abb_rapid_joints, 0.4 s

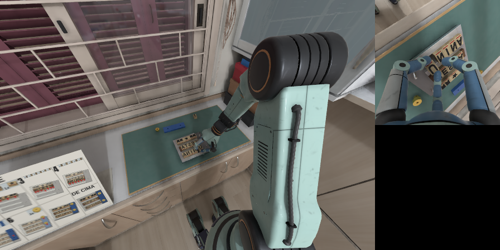R joints 22 21 125 54 42 -101, 364 -32 67, 12 47 -87, 82 45 36, 29, tips 0 -24 147, 16 9 145, -21 12 147. Torso joints 188. Base. Camera 49 179 685, 60 -26 -75, -40 -92 0
MoveAbsJ [22.4,20.8,125.1,53.6,42.5,-101.0], vmax, fine, tool0;
g_MoveTo 28.6;
Set_thumb [0.0,-23.8,146.9];
Set_index [15.9,9.3,145.3];
Set_middle [-21.3,12.4,147.0];
Set_torso [188.3];
Set_base [0.0,0.0,0.0];

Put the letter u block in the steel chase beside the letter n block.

MoveAbsJ [21.5,21.4,126.2,56.4,40.6,-102.9], vmax, fine, tool0;
g_MoveTo 13.5;
Set_thumb [0.0,-21.0,145.0];
Set_index [15.8,9.3,145.3];
Set_middle [-17.7,7.9,145.3];
Set_base [0.1,0.0,0.0];
